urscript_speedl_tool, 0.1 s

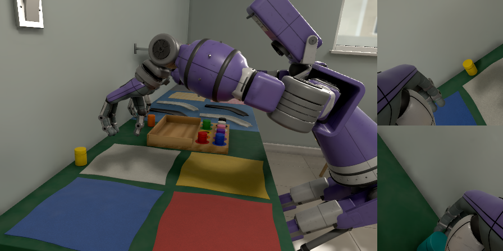R -201 335 1223, 0 100 0, -95 0 -32, 27, tips 15 25 124, 21 68 126, 4 67 125, -12 62 122. L -144 221 659, 0 100 0, 99 0 -14, 39, tips 15 -20 124, 21 -74 125, 4 -74 125, -12 -75 122. Base. Camera 385, 2 29 96, 100 -6 0

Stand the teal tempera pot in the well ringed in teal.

speedl(in_tool([0.000, -0.001, -0.086, 0.00, 0.00, 0.00]), a=5) # right
rq_move(222) # right
set_thumb([0.000, 0.000, 0.000]) # right
set_index([0.000, 0.000, 0.000]) # right
set_middle([0.000, 0.000, 0.000]) # right
set_ring([0.000, 0.000, 0.000]) # right
speedl(in_tool([0.000, 0.000, 0.000, 0.00, 0.00, 0.00]), a=5) # left
rq_move(150) # left
set_thumb([0.000, 0.000, 0.000]) # left
set_index([0.000, 0.000, 0.000]) # left
set_middle([0.000, 0.000, 0.000]) # left
set_ring([0.000, 0.000, 0.000]) # left
set_base([0.000, 0.000, 0.00])
